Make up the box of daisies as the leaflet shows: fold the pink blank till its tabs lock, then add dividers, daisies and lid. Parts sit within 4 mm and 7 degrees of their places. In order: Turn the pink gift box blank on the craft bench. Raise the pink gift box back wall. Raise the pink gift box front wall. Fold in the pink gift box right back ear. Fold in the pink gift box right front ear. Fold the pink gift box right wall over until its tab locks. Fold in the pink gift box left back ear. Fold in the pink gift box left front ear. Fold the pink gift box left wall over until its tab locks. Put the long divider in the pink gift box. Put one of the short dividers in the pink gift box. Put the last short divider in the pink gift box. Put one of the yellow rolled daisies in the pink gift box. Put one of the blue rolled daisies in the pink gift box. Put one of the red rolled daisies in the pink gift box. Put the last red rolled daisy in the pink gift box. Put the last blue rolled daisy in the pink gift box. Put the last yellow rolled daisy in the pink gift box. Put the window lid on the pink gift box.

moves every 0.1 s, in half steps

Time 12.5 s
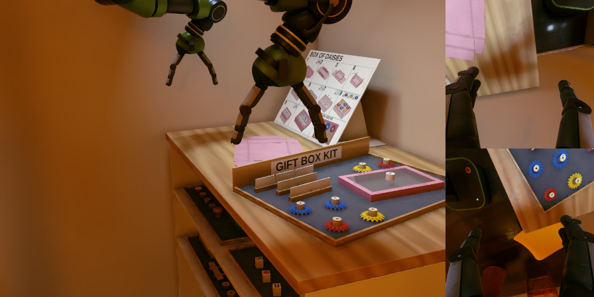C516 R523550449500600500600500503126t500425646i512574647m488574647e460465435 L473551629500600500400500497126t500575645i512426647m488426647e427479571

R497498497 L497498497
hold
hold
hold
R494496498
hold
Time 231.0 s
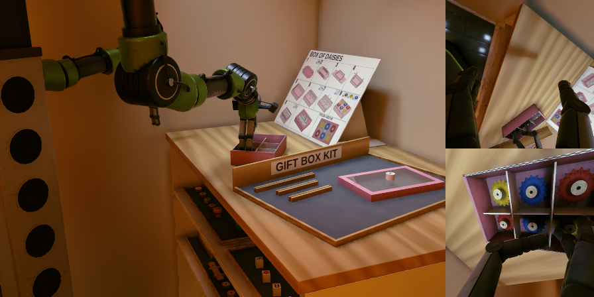C516 R518590586509596528473529408036t500527615i512594636m488565646e462530482 L456574629533593518574463556126t500575646i512426647m488426647e369530542

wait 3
R498492499
R498480499
R498456499
R498430499
R498412499
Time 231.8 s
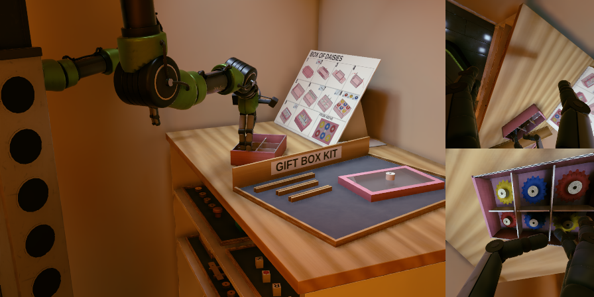C516 R518584586509596528473530408036t500527615i512594636m488565646e461530482 L456574629533593518574463556126t500575646i512426647m488426647e369530542

R500408497
R500430497
hold
hold
hold
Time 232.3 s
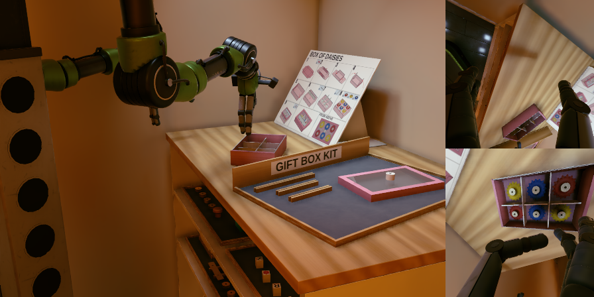C516 R518572586509596528473530408036t500527615i512594636m488565646e461530482 L456574629533593518574463556126t500575646i512426647m488426647e369530542

hold
R498498499
Rt500486513i500476510m500477500
Rt500448529i500459511m500485500
Rt500420528i500472508m500499499
Rt500428518i500494502m500512500
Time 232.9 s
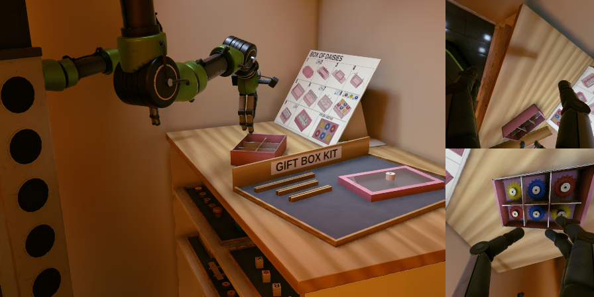C516 R518572586509596528473530408056t500484643i512562646m488552647e461530482 L456574629533593518574463556126t500575646i512426647m488426647e369530542

Rt500446504i500508501m500518501
Rt500471499
Ri500505500
Rt500492497i500505499m500506499
hold
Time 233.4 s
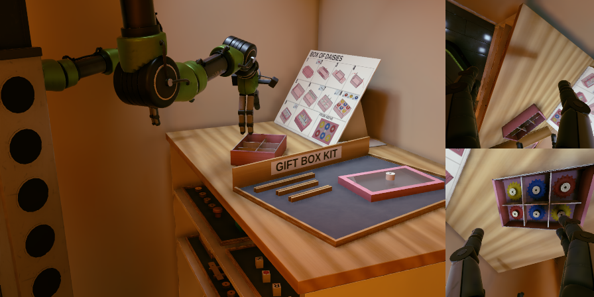C516 R518572586509596528473530408126t500428647i512572647m488571647e461530482 L456574629533593518574463556126t500575646i512426647m488426647e369530542

R501494496t500501499i500496500m500497499
R513470485497500500500t500512500i500488500m500489500
R533448467495500503500i500488500m500488500
R563450438492500504500t500511500i500489500m500489500
R587470411489502504500t500510500i500489500m500489500
